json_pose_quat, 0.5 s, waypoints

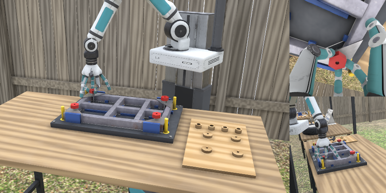R 422 -301 69, 0 -1 -100, -17 -99 1, 31, tips 0 -23 145, 89 -29 145, 14 18 145, -13 21 146, -89 -29 145. Base. Camera 1450 798 597, -76 -55 -35, -59 81 2
{"arm": {"position": [0.422, -0.301, 0.069], "rotation": [0.004, 0.996, -0.086, 0.000], "gripper": 0.031, "thumb": [0.000, -0.023, 0.145], "index": [0.089, -0.029, 0.145], "middle": [0.014, 0.018, 0.145], "ring": [-0.013, 0.021, 0.146], "little": [-0.089, -0.029, 0.145]}, "base": [0.000, 0.000, 0.000]}

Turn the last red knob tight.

{"arm": {"position": [0.419, -0.301, 0.070], "rotation": [0.001, 0.826, -0.564, -0.003], "gripper": 0.016, "thumb": [0.000, 0.004, 0.126], "index": [0.090, -0.029, 0.145], "middle": [-0.002, -0.001, 0.131], "ring": [-0.001, -0.005, 0.129], "little": [-0.089, -0.029, 0.146]}}
